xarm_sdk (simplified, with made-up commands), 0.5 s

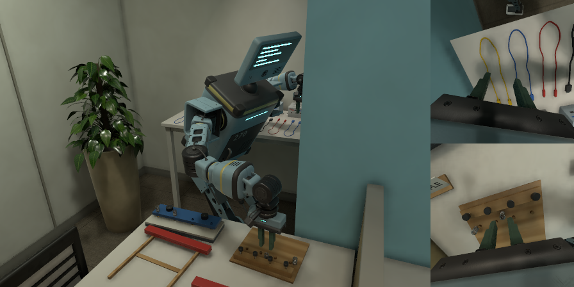R 603 -489 825, 0 1 -100, -98 -21 0, 24. L 114 522 931, -1 1 -100, -99 13 1, 50. Base. Camera 1120 -1198 1547, -67 64 -38, 71 71 -5
right.set_servo_cartesian([603.1, -489.2, 824.8, -179.7, 0.3, -78.1])
right.set_gripper_position(183)
left.set_servo_cartesian([114.3, 521.5, 930.9, 179.5, 0.3, -97.7])
left.set_gripper_position(389)
base.move(0.0, 0.0, 0.0)

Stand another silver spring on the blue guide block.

right.set_servo_cartesian([603.8, -488.4, 815.3, -179.6, 0.2, -78.1])
left.set_servo_cartesian([114.2, 521.5, 930.9, 179.6, 0.3, -97.7])
